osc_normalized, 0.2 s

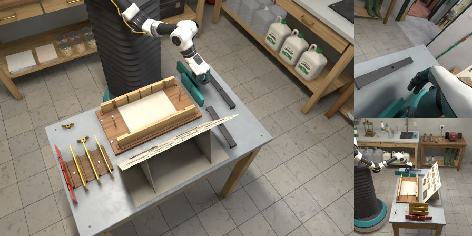R 609 -158 95, 0 0 -100, 100 4 0, 28, tips 15 25 124, 24 68 125, 6 69 125, -10 40 66, -21 39 59. Base. Camera 1000 -880 970, -32 46 -83, 79 61 4

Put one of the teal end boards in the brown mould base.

[-0.083, 0.036, -0.006, -0.002, -0.002, 0.223, 0.40, 0.000, 0.000, 0.000, 0.000, 0.000, 0.000, 0.000, 0.000, 0.000, 0.000, 0.000, 0.000, 0.000, 0.000, 0.000, 0.000, 0.000, 0.000]
